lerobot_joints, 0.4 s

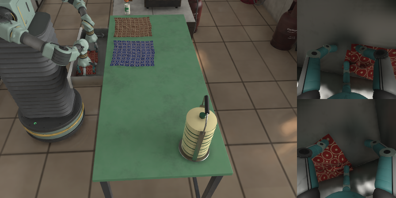R joints 71 25 -108 102 -138 85 26, 412 -106 696, -3 -5 -100, -84 -54 5, 100, tips 0 -58 147, 50 29 147, -50 29 147. L joints 62 39 -95 102 -145 89 -5, 437 199 692, 1 4 -100, 67 -74 -2, 54, tips 0 35 146, 30 -18 147, -30 -17 146. Torso joints 343. Base. Camera 767 -1421 1847, 5 67 -74, 100 -7 1
{"right_j1.pos": 70.7, "right_j2.pos": 25.1, "right_j3.pos": -108.1, "right_j4.pos": 101.6, "right_j5.pos": -137.5, "right_j6.pos": 85.5, "right_j7.pos": 26.2, "right_grip.pos": 70, "right_thumb_x.pos": 0.0, "right_thumb_y.pos": -57.8, "right_thumb_z.pos": 146.7, "right_index_x.pos": 50.0, "right_index_y.pos": 29.2, "right_index_z.pos": 146.8, "right_middle_x.pos": -50.2, "right_middle_y.pos": 29.1, "right_middle_z.pos": 147.1, "left_j1.pos": 62.4, "left_j2.pos": 38.8, "left_j3.pos": -95.5, "left_j4.pos": 102.0, "left_j5.pos": -145.0, "left_j6.pos": 89.5, "left_j7.pos": -5.1, "left_grip.pos": 38, "left_thumb_x.pos": 0.0, "left_thumb_y.pos": 34.7, "left_thumb_z.pos": 146.4, "left_index_x.pos": 30.3, "left_index_y.pos": -17.8, "left_index_z.pos": 146.5, "left_middle_x.pos": -30.0, "left_middle_y.pos": -17.3, "left_middle_z.pos": 146.4, "t1.pos": 342.5, "forward.pos": 0.0, "left.pos": 0.0, "turn_left.pos": 0.0}

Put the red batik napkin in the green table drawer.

{"right_j1.pos": 70.3, "right_j2.pos": 24.9, "right_j3.pos": -108.2, "right_j4.pos": 101.0, "right_j5.pos": -137.7, "right_j6.pos": 85.1, "right_j7.pos": 26.1, "right_grip.pos": 71, "right_thumb_x.pos": 0.0, "right_thumb_y.pos": -57.5, "right_thumb_z.pos": 146.7, "right_index_x.pos": 50.3, "right_index_y.pos": 29.4, "right_index_z.pos": 146.8, "right_middle_x.pos": -50.5, "right_middle_y.pos": 29.2, "right_middle_z.pos": 147.1, "left_j1.pos": 62.1, "left_j2.pos": 38.6, "left_j3.pos": -95.5, "left_j4.pos": 101.4, "left_j5.pos": -145.0, "left_j6.pos": 89.0, "left_j7.pos": -5.3, "left_grip.pos": 38, "left_thumb_x.pos": 0.0, "left_thumb_y.pos": 34.9, "left_thumb_z.pos": 146.4, "left_index_x.pos": 30.3, "left_index_y.pos": -18.0, "left_index_z.pos": 146.5, "left_middle_x.pos": -30.7, "left_middle_y.pos": -17.2, "left_middle_z.pos": 146.4, "t1.pos": 342.4, "forward.pos": 0.0, "left.pos": 0.0, "turn_left.pos": 0.0}
